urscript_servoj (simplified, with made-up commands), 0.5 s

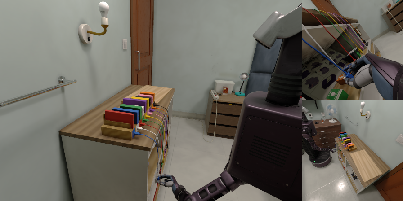R joints 4 8 -53 55 83 62 36, 439 -62 516, 90 42 -12, 42 -91 1, 12, tips 12 25 105, 20 48 105, 5 50 105, -8 34 55, -18 32 50. Torso joints 508. Base. Camera 54 476 1214, 61 -71 -34, -75 -66 3
servoj([0.0627, 0.1337, -0.9179, 0.9594, 1.4569, 1.0901, 0.6337])
rq_move(218)
set_thumb([0.012, 0.025, 0.105])
set_index([0.020, 0.048, 0.105])
set_middle([0.005, 0.050, 0.105])
set_ring([-0.008, 0.034, 0.055])
set_little([-0.018, 0.032, 0.050])
set_torso([0.508])
set_base([0.000, 0.000, 0.0000])

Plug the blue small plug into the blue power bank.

rq_move(255)
set_thumb([0.014, 0.041, 0.100])
set_index([0.019, 0.044, 0.103])
set_middle([0.005, 0.041, 0.102])
set_ring([-0.008, 0.034, 0.052])
set_little([-0.017, 0.033, 0.046])
set_base([0.000, 0.000, -0.0001])
